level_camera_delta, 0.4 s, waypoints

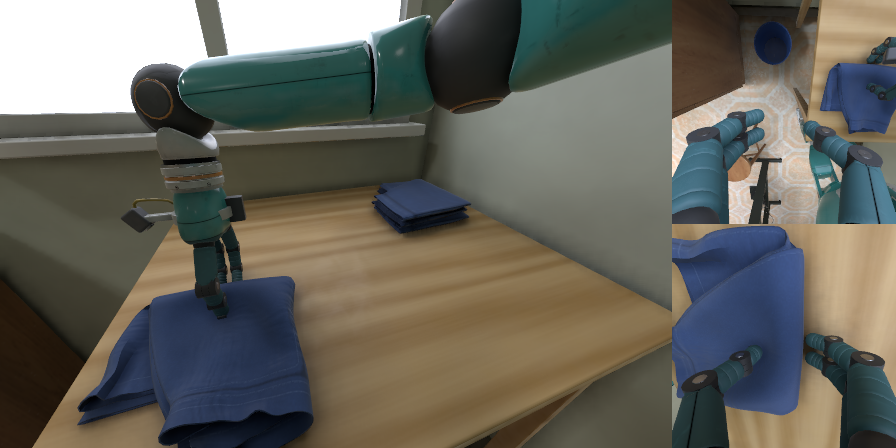R -156 240 226, 5 98 -17, -28 18 94, 48, tips 0 -33 145, 12 32 146, -12 32 146. L -356 47 105, 0 100 1, 96 0 27, 43, tips 0 31 146, 12 -30 147, -12 -30 147. Base. Head -28 30. Camera 1032, 0 50 87, 100 0 0

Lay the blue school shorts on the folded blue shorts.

R502501495497500499452t500538486i500469491m500468491 Li500500500m500500500 B500500500
